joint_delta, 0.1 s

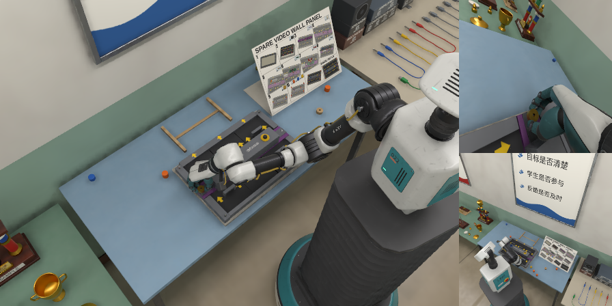R joints 8 20 97 1 -73 34, 479 -393 56, 0 1 -100, 86 -52 -1, 17, tips 14 31 124, 25 64 125, 5 62 124, -10 41 57, -22 41 51. Torso joints 398. Base. Camera 711 329 1367, -24 -51 -82, -90 44 -1

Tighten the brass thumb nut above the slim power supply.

R567412415288394746485t505525490i497486495m500489495r499501499l500500500 B500500500
